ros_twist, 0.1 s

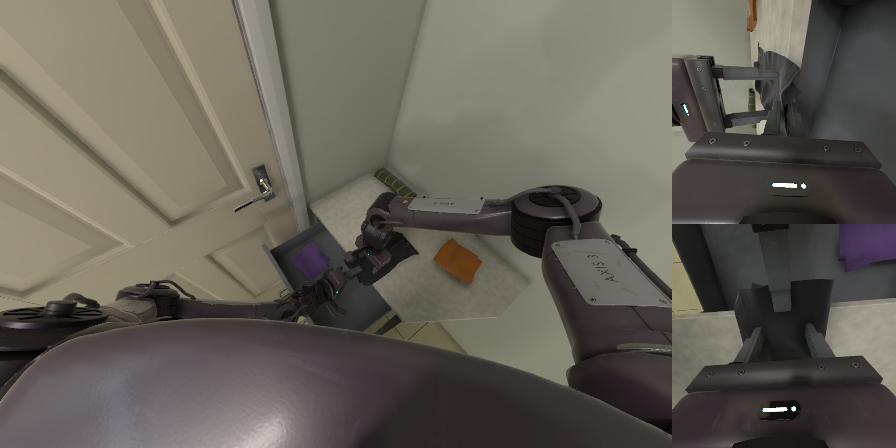R 440 -54 814, 0 0 -100, 71 71 0, 60. L 406 -17 805, 66 -66 -34, -24 24 -94, 9. Base. Head 9 57. Camera 124 11 1530, 53 8 -84, 15 -99 0

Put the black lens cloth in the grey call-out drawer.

right_twist: {linear: {x: 0.000, y: 0.003, z: 0.060}, angular: {x: 0.00, y: 0.00, z: 0.00}}
right_gripper: {position: 0.060}
left_twist: {linear: {x: 0.000, y: 0.000, z: 0.000}, angular: {x: 0.00, y: 0.00, z: 0.00}}
left_gripper: {position: 0.005}
cmd_vel: {linear: {x: 0.000, y: 0.000}, angular: {z: 0.00}}
head: {pan: 0.00, tilt: 0.00}
